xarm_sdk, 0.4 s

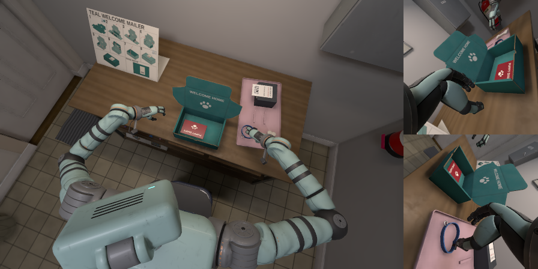R 489 -274 923, 31 -10 -94, 48 88 6, 44, tips 13 11 104, 18 67 105, 3 68 105. L 458 199 951, 18 -19 -97, -68 69 -26, 35, tips 13 -15 105, 18 -63 105, 3 -64 105. Base. Camera 140 -92 1797, 31 7 -95, 26 -97 1
right.set_servo_cartesian([489.1, -274.4, 922.6, 176.1, 18.8, 150.2])
right.set_gripper_position(464)
right.move_thumb(12.8, 10.9, 104.4)
right.move_index(18.1, 67.4, 105.5)
right.move_middle(3.4, 67.6, 105.2)
left.set_servo_cartesian([458.5, 199.2, 950.9, -164.8, -0.1, -135.4])
left.set_gripper_position(374)
left.move_thumb(12.7, -15.4, 104.6)
left.move_index(18.0, -63.4, 105.4)
left.move_middle(3.5, -63.5, 105.1)
base.move(0.0, 0.0, 0.0)

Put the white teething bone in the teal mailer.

right.set_servo_cartesian([520.9, -368.1, 915.9, 178.9, 23.2, 166.9])
right.set_gripper_position(465)
right.move_thumb(12.8, 10.8, 104.4)
right.move_index(18.1, 67.6, 105.5)
right.move_middle(3.4, 67.8, 105.1)
left.set_servo_cartesian([458.7, 199.1, 950.8, -164.8, -0.1, -135.4])
left.set_gripper_position(371)
left.move_thumb(12.5, -15.3, 104.6)
left.move_index(18.2, -63.4, 105.7)
left.move_middle(3.9, -63.0, 105.5)
base.move(0.0, -0.1, 0.0)
